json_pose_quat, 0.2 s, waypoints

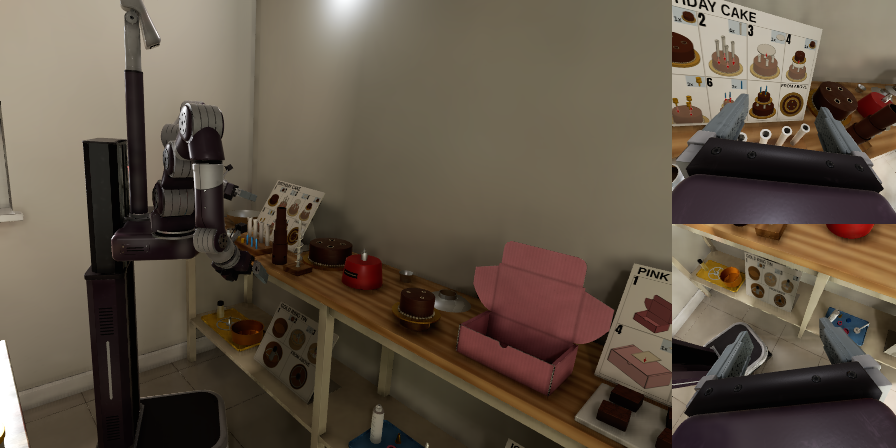R 258 -338 120, 47 58 -67, 83 -54 12, 94. L 348 354 229, 94 2 -33, 5 -99 10, 94. Base. Camera 128 -1441 543, 32 92 -23, 95 -31 7
{"right": {"position": [0.258, -0.338, 0.120], "rotation": [0.148, -0.790, -0.457, -0.381], "gripper": 0.094}, "left": {"position": [0.348, 0.354, 0.229], "rotation": [0.024, 0.815, 0.050, 0.576], "gripper": 0.094}, "base": [0.000, 0.000, 0.000]}

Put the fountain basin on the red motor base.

{"right": {"position": [0.258, -0.338, 0.119], "rotation": [0.147, -0.790, -0.458, -0.381]}, "left": {"position": [0.352, 0.409, 0.215], "rotation": [-0.007, 0.823, 0.096, 0.560], "gripper": 0.062}, "base": [0.000, 0.000, -0.002]}
